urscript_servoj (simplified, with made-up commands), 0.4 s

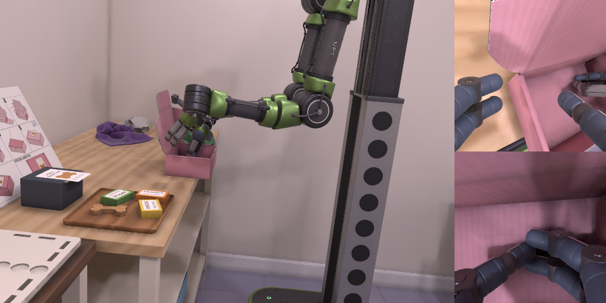R joints -12 1 84 54 -64 77, 522 -25 15, 34 21 -92, 5 -98 -21, 0, tips 0 -4 141, 12 5 144, -12 1 139. L joints 17 2 96 71 -104 53, 530 165 147, 47 -51 -72, -41 -85 33, 51, tips 0 35 145, 12 -33 147, -12 -33 147. Torso joints 748. Base. Camera 310 1495 414, 4 -97 -22, -99 -6 8
right: servoj([-0.2098, 0.0087, 1.4651, 0.9432, -1.1109, 1.3516])
right: rq_move(255)
right: set_thumb([0.000, -0.004, 0.141])
right: set_index([0.012, 0.005, 0.144])
right: set_middle([-0.012, 0.001, 0.139])
left: servoj([0.3038, 0.0313, 1.6735, 1.2427, -1.8084, 0.9319])
left: rq_move(152)
left: set_thumb([0.000, 0.035, 0.145])
left: set_index([0.012, -0.033, 0.147])
left: set_middle([-0.012, -0.033, 0.147])
set_torso([0.748])
set_base([0.000, 0.000, 0.0000])

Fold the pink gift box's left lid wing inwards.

right: servoj([-0.2087, 0.0129, 1.4324, 0.9599, -1.0986, 1.3242])
right: rq_move(218)
right: set_thumb([0.000, -0.019, 0.147])
right: set_index([0.012, 0.016, 0.148])
right: set_middle([-0.012, 0.020, 0.150])
left: servoj([0.3326, 0.0649, 1.6387, 1.2536, -1.8506, 0.9012])
left: rq_move(148)
left: set_index([0.012, -0.035, 0.147])
left: set_middle([-0.012, -0.034, 0.147])
set_torso([0.747])
